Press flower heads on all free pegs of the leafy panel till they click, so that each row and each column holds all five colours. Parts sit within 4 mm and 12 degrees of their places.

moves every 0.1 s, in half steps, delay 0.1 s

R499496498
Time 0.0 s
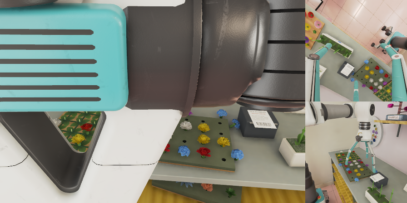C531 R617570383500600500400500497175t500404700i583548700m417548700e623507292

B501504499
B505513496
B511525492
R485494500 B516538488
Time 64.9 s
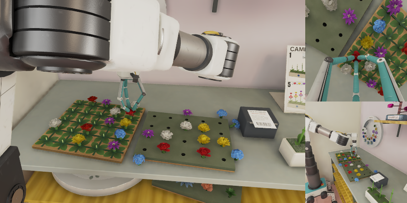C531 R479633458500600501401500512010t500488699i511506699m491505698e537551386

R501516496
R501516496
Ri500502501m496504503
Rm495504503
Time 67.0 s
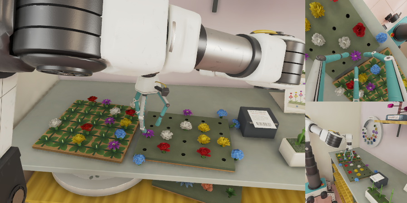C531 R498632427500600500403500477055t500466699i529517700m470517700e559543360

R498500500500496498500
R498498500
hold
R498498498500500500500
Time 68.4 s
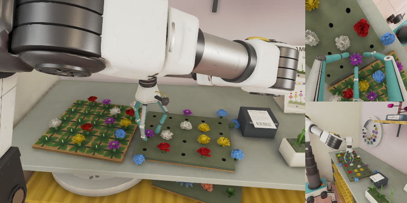C531 R498641427500600500403500476052t500468699i528516700m472516700e558547361

R498508498t500502500i498499500m502499500
Rt500501500i499500500m500500499
hold
R498498500i499500500m501500500
Rt500502500i498499499m502499500
Ri499499500m501499501
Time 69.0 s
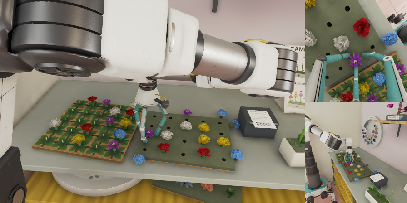C531 R498643427500600500403500476048t500469699i526515700m474515699e557548361

Ri498498500m501499500
Rt500501500i498499500
Rt500501500m502499500
Rt500502500m502499500
Rm501499500
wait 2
R498490498e504488501
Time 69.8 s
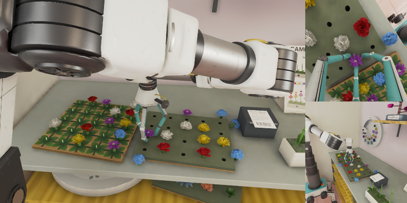C531 R498643427500600500403500476042t500473699i524514699m476513699e557548361

R498480498
R498460498
R494440497
R484412499
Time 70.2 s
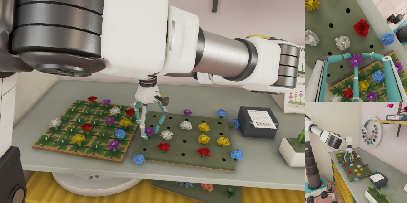C531 R498637427500600500403500476042t500473699i524514699m476513699e558545361

R467398503
R436406506
R405430509
R383462510
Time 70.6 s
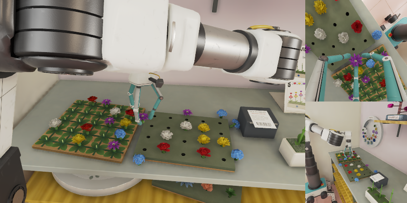C531 R491623428500600501403500476042t500473699i524514699m476513699e558542364

R374482512
R372494512e430524582
R372496512
R372496512
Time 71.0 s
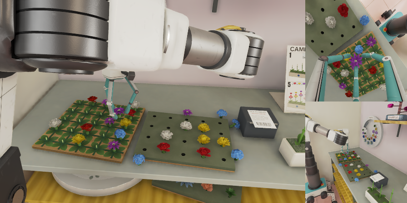C531 R469619431500600500403500476042t500473699i524514699m476513699e547546379

R371498512
R371498512
R372498512
R379498509
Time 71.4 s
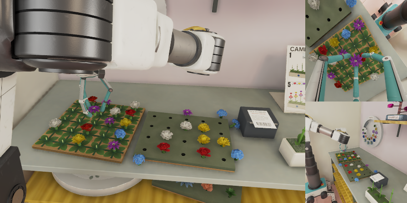C531 R446619433500600500403500476042t500473699i524514699m476513699e531550393

R391498509
R412498506
R434498506
R459498504
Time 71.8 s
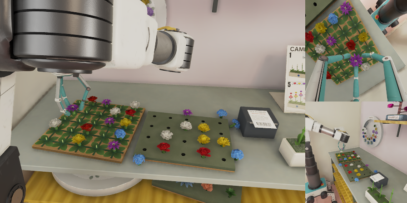C531 R428619435500600500403500476042t500473699i524514699m476513699e514553402

R476498500
hold
hold
hold
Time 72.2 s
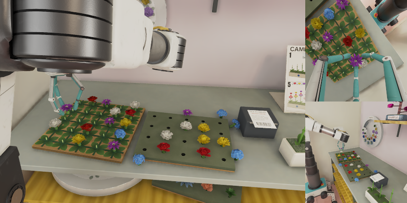C531 R424619435500600500403500476042t500473699i524514699m476513699e509553404

hold
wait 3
R498516500
R498536500
R498560498
